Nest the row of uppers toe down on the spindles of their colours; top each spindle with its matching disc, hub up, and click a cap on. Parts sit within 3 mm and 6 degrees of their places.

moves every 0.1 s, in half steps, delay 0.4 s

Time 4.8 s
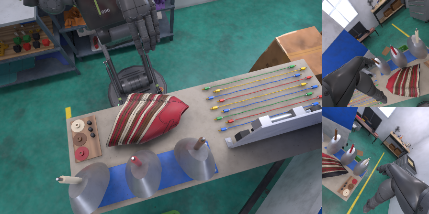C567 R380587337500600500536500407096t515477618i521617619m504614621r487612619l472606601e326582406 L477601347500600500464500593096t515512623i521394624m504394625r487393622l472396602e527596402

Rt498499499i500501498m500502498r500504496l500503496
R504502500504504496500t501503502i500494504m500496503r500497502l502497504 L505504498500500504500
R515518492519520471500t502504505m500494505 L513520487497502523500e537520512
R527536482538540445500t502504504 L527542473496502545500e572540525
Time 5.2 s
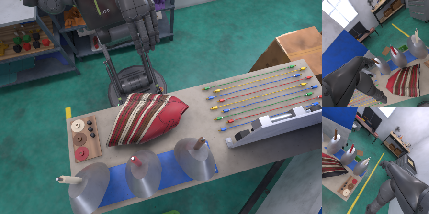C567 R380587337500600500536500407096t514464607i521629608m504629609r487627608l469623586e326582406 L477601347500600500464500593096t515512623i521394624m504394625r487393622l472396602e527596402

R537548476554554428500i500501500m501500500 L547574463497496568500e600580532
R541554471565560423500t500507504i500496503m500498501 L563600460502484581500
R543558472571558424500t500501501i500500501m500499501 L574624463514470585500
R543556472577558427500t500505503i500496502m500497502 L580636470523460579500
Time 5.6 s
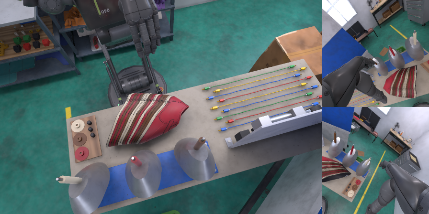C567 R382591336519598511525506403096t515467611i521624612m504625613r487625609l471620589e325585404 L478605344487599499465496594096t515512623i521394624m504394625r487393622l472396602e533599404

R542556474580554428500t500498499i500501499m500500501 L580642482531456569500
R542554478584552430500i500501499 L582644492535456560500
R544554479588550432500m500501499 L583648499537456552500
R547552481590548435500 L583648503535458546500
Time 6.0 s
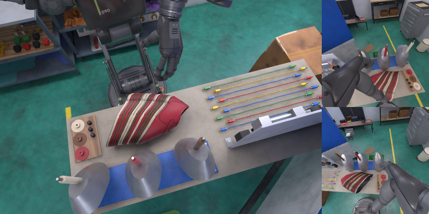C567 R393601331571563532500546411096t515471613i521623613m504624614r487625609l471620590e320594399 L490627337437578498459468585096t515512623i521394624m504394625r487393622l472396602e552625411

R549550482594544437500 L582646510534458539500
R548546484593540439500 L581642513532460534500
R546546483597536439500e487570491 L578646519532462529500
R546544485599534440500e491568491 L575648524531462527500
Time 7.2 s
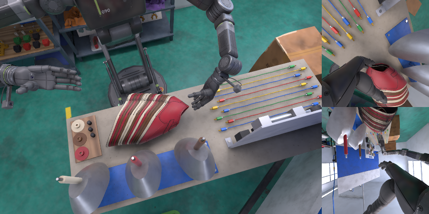C567 R418625316564458436576546545096t515470612i521624612m504624613r487625609l471620590e313637391 L530713344412521459476403501096t515512623i521394624m504394625r487393622l472396602e561670443

R509530500605526447500
R504530502605526447500e519544485
R500530504605526447500e520540483
R497530505604528449500
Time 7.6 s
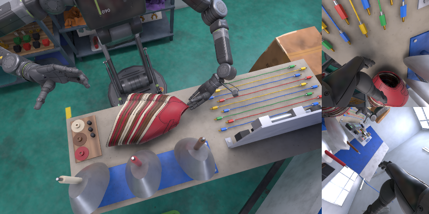C567 R421632315539496408590482539096t515470612i521624612m504624613r487625609l471620590e315646390 L531726347416511448493401490096t515512623i521394624m504394625r487393622l472396602e558677447

R496530509605530447500
R495532511605532447500
R494534513604536449500
R493536514602540452500
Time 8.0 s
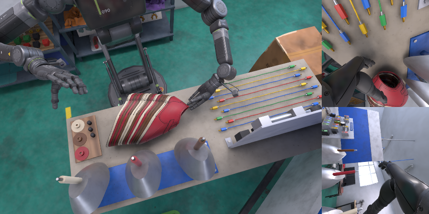C567 R421641315531548418577437492096t515470612i521624612m504625613r487625609l471620590e319655386 L531726347415512448493401490096t515512623i521394624m504394625r487393622l472396602e558677447

R492536516602542452500
R491536518598546455500
R492534521594546460500
R495528520580540470500
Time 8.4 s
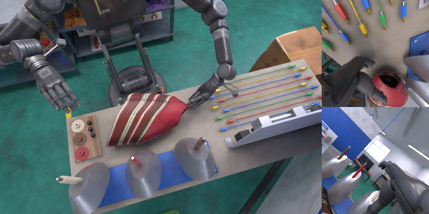C567 R420649319541581458545443431096t515470612i521624612m504625613r487625609l471620590e326664380 L531726347415512448493401490096t515512623i521394624m504394625r487393622l472396602e558677447

R496516513549524482500
R497504505519510494500
hold
hold
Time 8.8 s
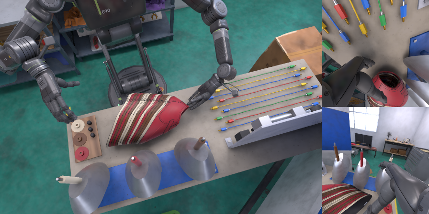C567 R420656325558582497508491401096t515470612i521624612m504625613r487625609l471620590e332667376 L531726347415512448493401490096t515512623i521394624m504394625r487393622l472396602e558677447

hold
hold
hold
L499498502
R501496503
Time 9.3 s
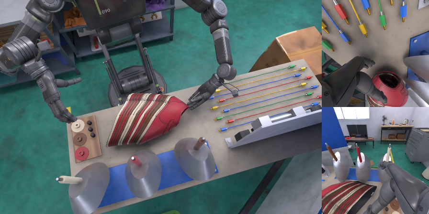C567 R420657325560580501504499400096t515470612i521624612m504625613r487625609l471620590e332667375 L531726347415512448493401490096t515512623i521394624m504394625r487393622l472396602e558677447

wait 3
L472502484
L444506468
L427510457499502502500
L436510462
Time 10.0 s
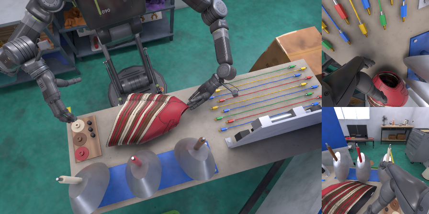C567 R420656325560580501504499400096t515470612i521624612m504625613r487625609l471620590e333667375 L531726347415512448493401490096t515512623i521394624m504394625r487393622l472396602e558677447

L450508471
L467502481500500500500t500498501i500502501m500503500r500503500l500502501
L486500493t500496501i500505501m500505500r500505500l500503502
Lt500496501m500505500r500505500
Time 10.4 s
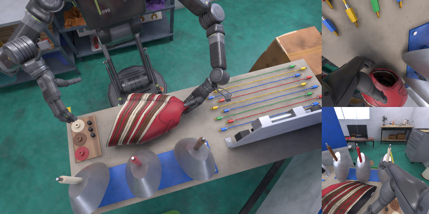C567 R420656325560580501504499400096t515470612i521624612m504625613r487625609l471620590e333667375 L519728341415511449493401490096t515512623i521394624m504394625r487393622l472396602e554680440

Lt500494501i500506500m500505500r500505500
Lt500494500i500505500m500505500r500505500l500503502
Lt500495500i500505500m500505500r500505500l500504502
Lt500501500i500505500m500501500r500505500
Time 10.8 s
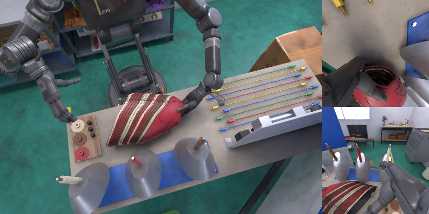C567 R420656325560580501504499400096t515470612i521624612m504625613r487625609l471620590e333667375 L514728338415511449493401490095t515508624i521399625m504398625r488398622l472398604e552681438

Li500505500r500499500
Lt500491501i500502500m500502500r500501500l501505502
Lt500481502i500504501m500504500r500501500
Lt500475501i500510501m500506500r500503500
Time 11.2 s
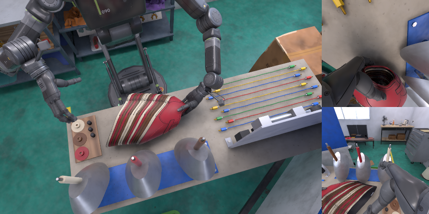C567 R420656325560580501504499400096t515470612i521624612m504625613r487625609l471620590e333667375 L514728338415511449493401490088t516506624i521405625m504401625r488402621l472402606e552681438

Li500513501m500507500r500504501
Lm500508500r500505501
hold
Lr500504500
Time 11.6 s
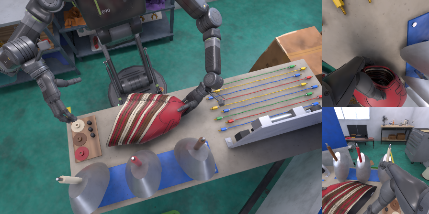C567 R420656325560580501504499400096t515470612i521624612m504625613r487625609l471620590e333667375 L515728338415511449493401490084t516503624i521406625m504401625r487402621l473407608e552681438

R499498502 Lt499478501
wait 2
L490476502500500491500
L481452502502500483500
L468424502501500471500
L454404502502500465500i499514501m500509501r501506501
L441394506500500460500
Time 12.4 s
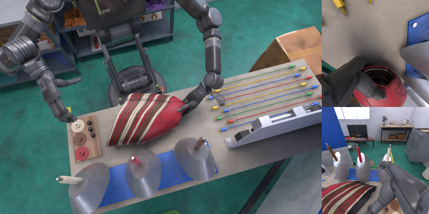C567 R420656325560580501504499400096t515470612i521624612m504625613r487625609l471620590e333667375 L515728338415511449493401490084t516503624i521406625m504402625r487403621l473407608e553680438

L436392508499500457500t498481501e518440464
L429398512495500455500
L426404510494502454500
L434418489491514455500
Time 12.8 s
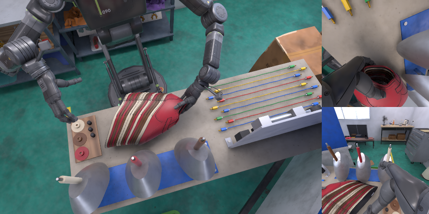C567 R420656325560580501504499400096t515470612i521624612m504625613r487625609l471620590e333667375 L510715339419528449474404489084t516502625i521404625m504400625r488402621l473407607e558671438

L447430463487530458500
L467448437487544464500
L481464421487552471500
L486476420485556477500t502478501i499512501r500504500
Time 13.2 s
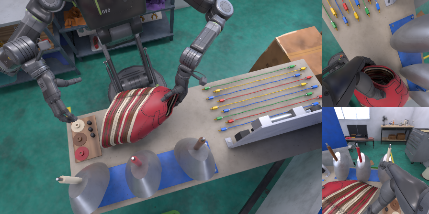C567 R420656325560580501504499400096t515470612i521624612m504625613r487625609l471620590e333667375 L498698341430548448447415492084t515502624i521405625m504401626r488402621l473407608e558662428

L483480422482558482500t505478502
L481482430479558485500e467480454
L479484438477558488500
L479488443477556493500t507478502r500505501
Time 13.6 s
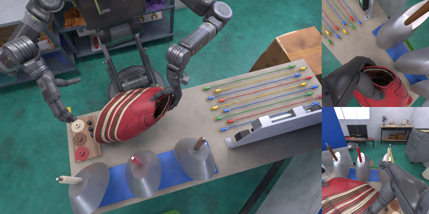C567 R420656325560580501504499400096t515470612i521624612m504625613r487625609l471620590e333667375 L492689330427558464433428519084t512503624i521407626m504402626r488403622l473407608e552656416

L480492445477556497500
L483492449478556500500t507478501
L484492461474554503500
L487486496467548504500t500479501m500506500r500502500
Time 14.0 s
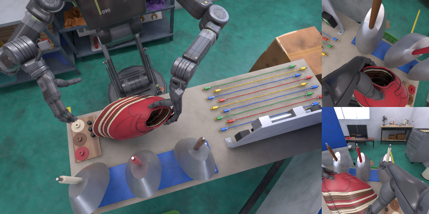C567 R420656325560580501504499400096t515470612i521624612m504625613r487625609l471620590e333667375 L489686318421560486444438554083t511503624i521407626m504402626r488403621l473407608e546654408

L491484536457538505500
L497482577451526505500
L501484601447518503500e580552609
L503486611448512501500e575544618
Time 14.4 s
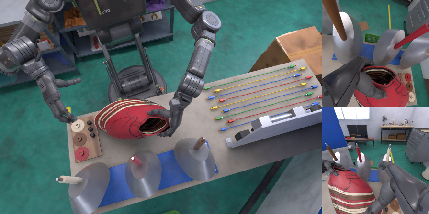C567 R419657325560580501504499400096t515470612i521624612m504625613r487625609l471620590e332667375 L486685310419558508471448580083t518502625i520406626m504403626r487405622l473407608e539656403

L501490610450512502500t497479501r501503500e562538618
L498498599457510501500
L497502581464508500500t496485501i501509501m501504500
L498504548t499496500i500502500m500501500r500499500
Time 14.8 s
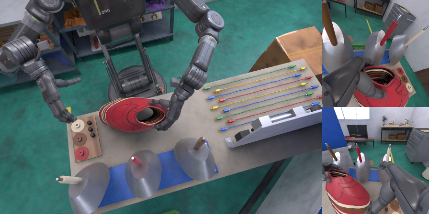C567 R420656325560580501504499400096t515470612i521624612m504625613r487625609l471620590e332667375 L485683324419559504488476596082t518502625i520407626m503403626r487405622l473407608e552665421

L500502518493502501500t500501500i500499500m500498500r499498500l500499500
Lt500502500i500498500m500497500r499497500
Lt500501500i500497500m500496500r500497500l500498499
Lt500500501i500496500m500496500r500497500l500498499
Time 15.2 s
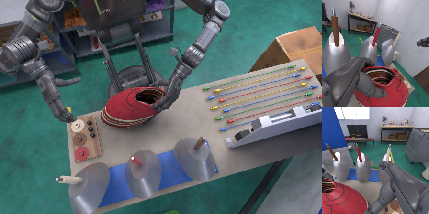C567 R420656325560580501504499400096t515470612i521624612m504625613r487625609l471620590e333667375 L484682342419558492493504600080t519501625i520408626m504405626r488407622l473407608e559670439

L502500501500500500500t500503500i500492500m500494500r500492500l500494497
Lt498505499i501491499m500493500r500490500l499490495
Lt497504499i501493499r500493500
Lt497503499r500496500l499493496
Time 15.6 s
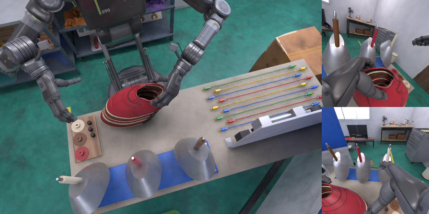C567 R420656325560580501504499400096t515470612i521624612m504625613r487625609l471620590e333667375 L484682343419558492494505600088t518507624i520405626m503402626r487404622l473406607e559671439

Lt497501499l499495497
hold
Li500498499
Lt499497501
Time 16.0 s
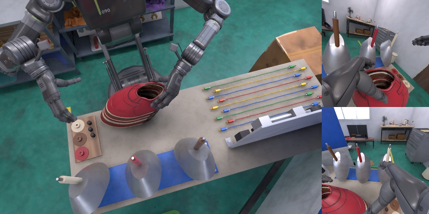C567 R420656325560580501504499400096t515470612i521624612m504625613r487625609l471620590e333667375 L484682343419558492494505600096t516513623i521395625m503394626r487394622l473400605e559671439

L500498500t499496501
Lt500496502
Lt500495502
Lt501495502
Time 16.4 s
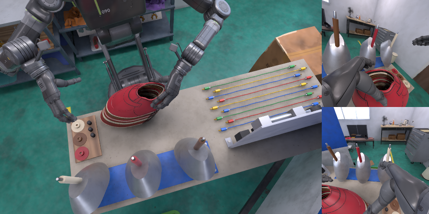C567 R420656325560580501504499400096t515470612i521624612m504625613r487625609l471620590e333667375 L484682343419558492494505600096t514516621i521397625m503394626r487393622l473399604e559671439

hold
hold
L529478501501500498500t502497501
L560456505t502497501
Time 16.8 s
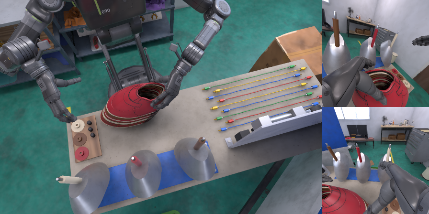C567 R420656325560580501504499400096t515470612i521624612m504625613r487625609l471620590e333667375 L484682343419558492494505600096t514513623i521398625m503394626r487393622l473399604e559671439

L592434521497498505500
L603426545494498517500t500501500
L603426576493498523500
L597430597492498525500t500502500
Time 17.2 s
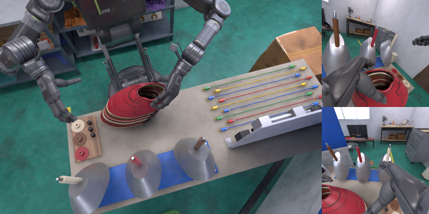C567 R420656325560580501504499400096t515470612i521624612m504625613r487625609l471620590e333667375 L487680343419558492494505600096t515511623i521398625m503394626r487393622l473399604e561668441

L587434613493498514500
L577440614497498501500
L562448600504500488500
L548460580506500483500
